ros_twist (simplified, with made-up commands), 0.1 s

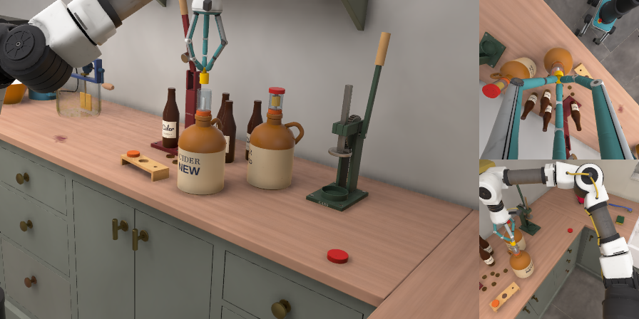R 548 -354 363, 0 0 -100, 17 99 0, 6, tips 0 -11 198, 7 5 198, -8 5 198. Camera -819 -858 598, 91 26 -33, 29 -95 7

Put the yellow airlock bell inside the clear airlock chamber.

twist: {linear: {x: 0.000, y: 0.000, z: 0.000}, angular: {x: 0.00, y: 0.00, z: 0.00}}
gripper: {position: 0.003}
thumb: {thumb_x: 0.000, thumb_y: 0.000, thumb_z: 0.000}
index: {index_x: 0.000, index_y: 0.000, index_z: 0.000}
middle: {middle_x: 0.000, middle_y: 0.000, middle_z: 0.000}
